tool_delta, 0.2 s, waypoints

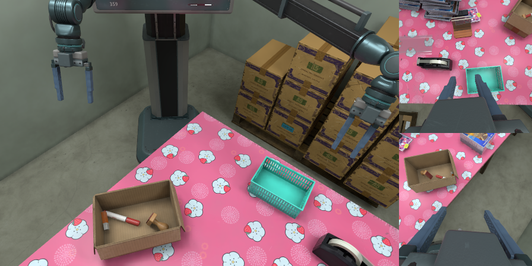R -347 556 604, -3 90 -44, -100 0 8, 80. L 429 558 441, -25 90 -35, -83 -1 56, 40. Camera 916, 4 76 65, 100 -5 0

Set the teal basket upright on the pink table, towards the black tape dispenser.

done
